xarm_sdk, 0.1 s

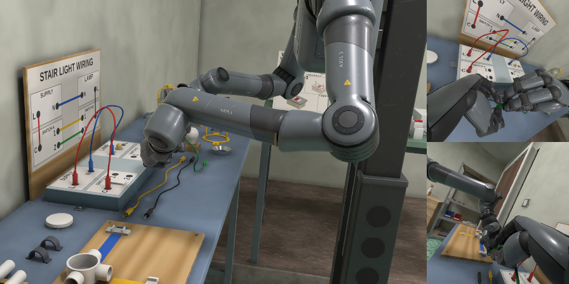R 401 130 1016, 0 63 -77, 38 72 59, 2, tips 17 36 123, 24 55 124, 6 53 124, -13 40 63. L 404 146 991, -39 -83 -41, -87 19 45, 1, tips 17 -33 108, 25 -56 109, 6 -44 65, -13 -42 58. Base. Camera 193 1232 1366, 10 -95 -30, -99 -12 6
right.set_servo_cartesian([401.3, 129.8, 1016.1, 142.9, -14.0, 162.3])
right.set_gripper_position(13)
right.move_thumb(17.3, 36.2, 122.7)
right.move_index(24.2, 55.3, 124.2)
right.move_middle(5.6, 53.2, 124.2)
right.move_ring(-13.2, 40.2, 62.7)
left.set_servo_cartesian([403.8, 146.3, 991.4, 131.7, -52.5, -60.4])
left.set_gripper_position(5)
left.move_thumb(16.7, -33.0, 108.2)
left.move_index(24.7, -55.9, 109.5)
left.move_middle(5.6, -44.4, 65.3)
left.move_ring(-13.4, -41.9, 58.1)
base.move(0.0, 0.0, 0.0)

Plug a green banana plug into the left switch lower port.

right.set_servo_cartesian([401.2, 129.8, 1016.2, 142.9, -14.0, 162.3])
right.set_gripper_position(0)
right.move_thumb(18.1, 46.4, 118.9)
right.move_index(24.2, 49.8, 122.3)
right.move_middle(5.6, 46.4, 121.3)
right.move_ring(-13.2, 40.2, 60.6)
left.set_servo_cartesian([403.9, 146.4, 991.2, 131.7, -52.5, -60.4])
left.set_gripper_position(42)
left.move_thumb(16.7, -30.0, 108.2)
left.move_index(24.7, -58.9, 109.5)
left.move_middle(5.6, -44.7, 65.2)
left.move_ring(-13.5, -42.6, 58.4)
